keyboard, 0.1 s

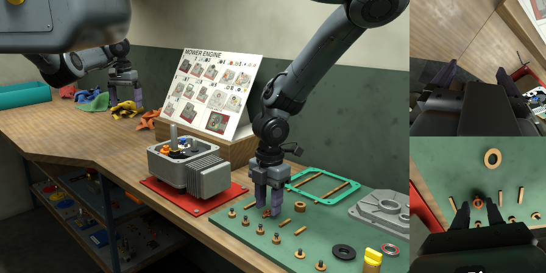R 143 479 786, 0 100 -1, 65 -1 -76, 39. L -304 328 1287, 0 100 0, 94 0 -34, 94. Base. Camera 521, -1 34 94, 100 4 0

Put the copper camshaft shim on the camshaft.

R> f3
